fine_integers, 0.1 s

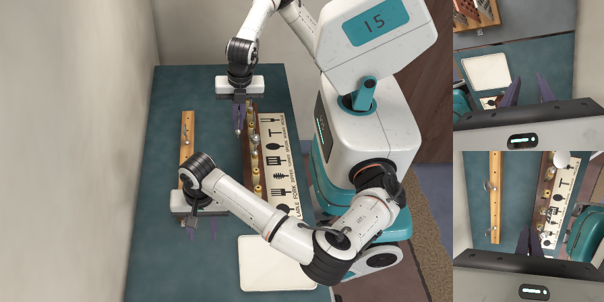R 375 -66 230, 0 -1 -100, -100 1 0, 4. L 480 270 179, 0 0 -100, 100 0 0, 43. Base. Camera 438 804 1106, -2 -66 -75, -100 3 0
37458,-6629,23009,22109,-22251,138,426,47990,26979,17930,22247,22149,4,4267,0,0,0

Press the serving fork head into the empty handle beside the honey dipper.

34012,-1923,23409,22127,-22252,22,27,47993,26978,17922,22240,22142,3,4267,1,0,0
